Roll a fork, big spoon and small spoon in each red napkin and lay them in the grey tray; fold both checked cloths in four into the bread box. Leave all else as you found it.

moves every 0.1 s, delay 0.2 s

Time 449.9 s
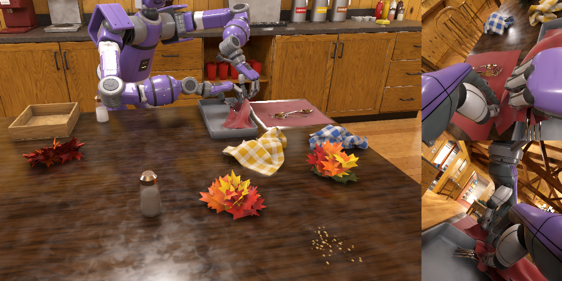C526 R526618576562577513576437516018t515529624i521563626m504562625r488563622e406597546 L539613584500600500418500557000t517457622i521443625m504447624r488449621e536541669

Rt501500500
hold
hold
Rt500500501
hold
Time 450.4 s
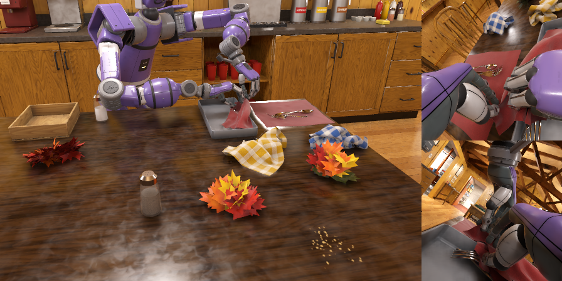C526 R527618577565574513573433515017t515530624i521563626m504562625r488563622e406599547 L539613584500600500418500557000t517457622i521443625m504447624r488449621e536541669

Rt500501501
R501499500500500501500
R501498500499500503500
R501496500499500506500
R500496500498500508500t500500499
R500495500498500509500e509481489
R500493499498500510500e511478489
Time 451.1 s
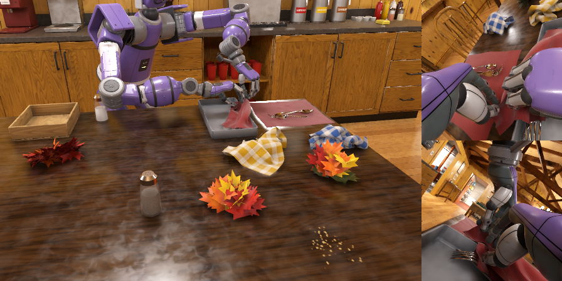C526 R527617577562577513576437515017t515531625i521563626m504562625r488563622e407597546 L539613584500600500418500557000t517457622i521443625m504447624r488449621e536541669

R499491498498500511500
R498491498497499512500
R497490498497500513500
R497489495497500513500
R497488490497499513500
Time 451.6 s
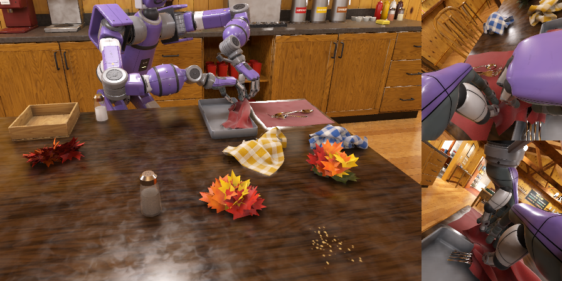C526 R526614576546588510586453518016t515531624i521563626m504562625r488563622e413586540 L539613584500600500418500557000t517457622i521443625m504447624r488449621e536541669

R499488484497499512500
R500489479498499511500
R501489475498499510500
R501490472498498510500
R501489470497498510500
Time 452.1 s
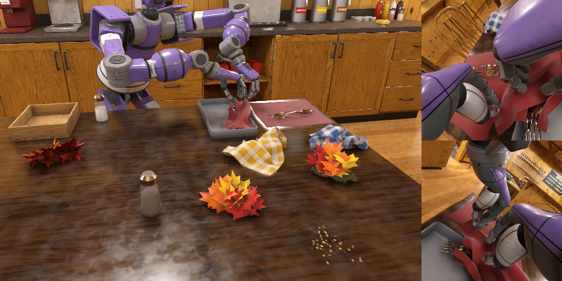C526 R524608569525597505594474520016t515531624i521563626m504562625r488563622e418573537 L539613584500600500418500557000t517457622i521443625m504447624r488449621e536541669

R501490469497498510500
R502490471498499509500
R502491474498499508500
R501494480498499506500
R500495487499499504500
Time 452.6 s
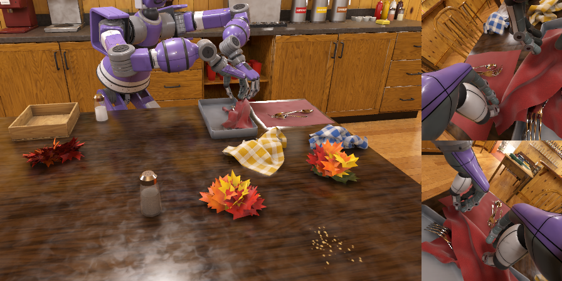C526 R524603554508600502597492524016t515531624i521563626m504562625r488563622e424565537 L539613584500600500418500557000t517457622i521443625m504447624r488449621e536541669

R500497493499500502500
R500499497499500501500
hold
hold
hold
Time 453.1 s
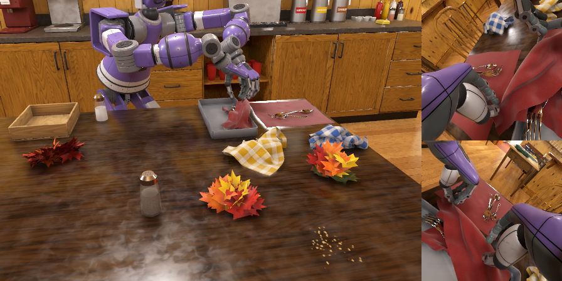C526 R523601548501600500597499525016t515531624i521563626m504562625r488563622e427562538 L539613584500600500418500557000t517457622i521443625m504447624r488449621e536541669

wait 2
R500500498t500495500i500505500m500506500r500506500 L499499499
R500500495t500493500i500507500m500508500r500508500 L497497499500499500500
R501500491500499500500 L495494498
R501500488r500503500 L493492498500498500500
R501500485500498500500 L491490497500498500500
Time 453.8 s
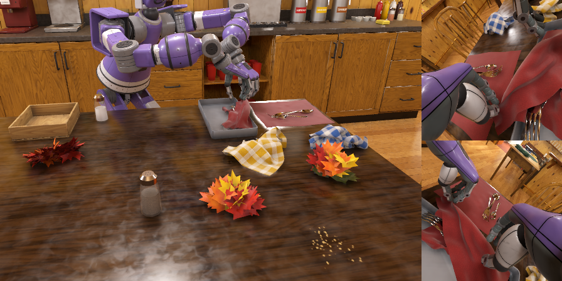C526 R523601546501600500597499526027t515526624i521568626m504568625r488569622e427562538 L538613584500600500417500556000t517457622i521443625m504447624r488449621e536541668

R500501483 L489489497500497500500
R500501483500498500500 L487491496500497500500
R500501485500498500500 L485493496500496500500e496492488
R499501487500498500500 L484495495500496500500
R498501488500498500500 L482497495500496500500
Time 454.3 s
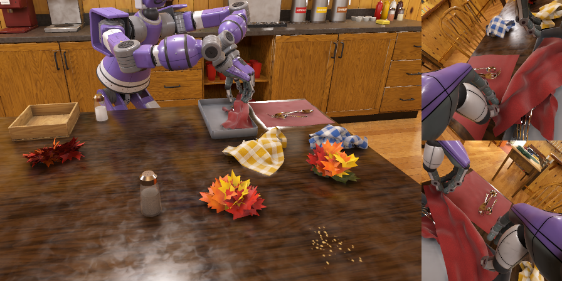C526 R524601538501600501596499529031t515524624i521570626m504570625r488571622e428562539 L532608582500600500415500552000t517457622i521443625m504447624r488449621e535538665

R498502489500498500500 L482499495501496500500
R499502490500498500500 L481500495501495500500
R499502492500498500500 L482501495500495500500
R498503493 L483504495500495500500
R498503495 L484506496500496500500
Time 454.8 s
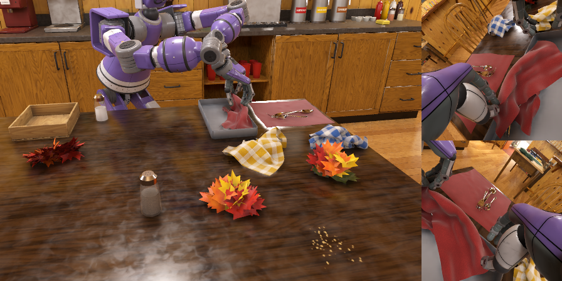C526 R523602532501600501594499533031t515524624i521570626m504570625r488571622e430562539 L523607580500600500411500545000t517457622i521443625m504447624r488449621e532536658

R498503496e497498499 L485508495500496500500
R498504497 L487508496500496500500
R499504497 L488509496500495500500
R499504498 L489510497500496500500e495503487
R499504499 L492510497500497500500
